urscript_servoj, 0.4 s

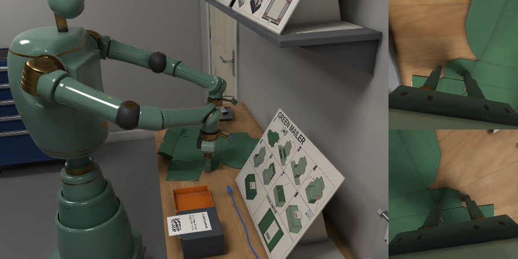R joints 72 15 -78 48 104 -96 -116, 579 -152 15, -6 6 -100, -6 -100 -6, 53. L joints 76 9 -86 36 109 -91 -129, 596 145 15, -5 -6 -100, -5 -100 6, 53. Torso joints 373. Base. Camera 641 -1318 735, -8 89 -44, 100 7 -5
servoj([1.2613, 0.2579, -1.3687, 0.8330, 1.8078, -1.6699, -2.0244]) # right
rq_move(131) # right
servoj([1.3273, 0.1565, -1.4974, 0.6277, 1.9084, -1.5943, -2.2523]) # left
rq_move(132) # left
set_torso([0.373])
set_base([0.000, 0.000, 0.0000])

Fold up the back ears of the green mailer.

servoj([1.2782, 0.2483, -1.3990, 0.8355, 1.8372, -1.6565, -2.0158]) # right
rq_move(134) # right
servoj([1.3309, 0.1493, -1.4946, 0.6420, 1.9121, -1.6007, -2.2327]) # left
rq_move(134) # left
